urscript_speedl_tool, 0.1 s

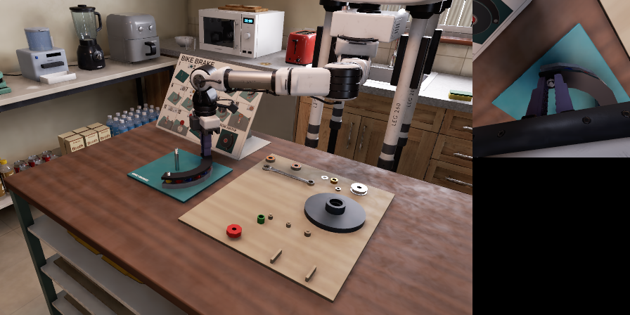R -81 475 948, 0 100 -1, 43 -1 -90, 12. Base. Camera 536, 1 46 89, 100 -2 0

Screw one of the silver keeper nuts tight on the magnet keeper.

speedl(in_tool([-0.001, 0.000, 0.000, 0.01, 0.04, 2.06]), a=5)
rq_move(255)
set_base([0.000, 0.000, 0.00])
